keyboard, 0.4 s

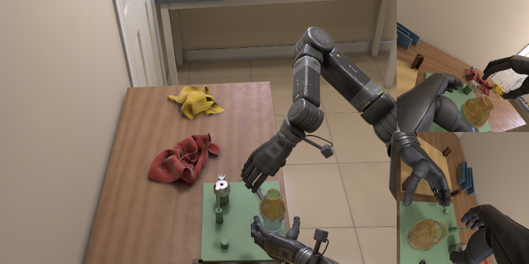R 104 977 898, -21 96 20, -74 -2 -67, 64, tips 15 8 125, 21 88 126, 3 86 126, -12 84 122, -28 88 109. L 130 1034 800, 4 25 97, 100 -1 -4, 92, tips 15 7 124, 21 -100 125, 4 -101 125, -12 -101 122, -28 -100 105. Camera 1164, -5 66 75, 100 8 0

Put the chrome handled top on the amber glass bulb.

R> a62 r5 w44 k6 e15 l3 z5 index 0 -1 0 middle 1 -1 0
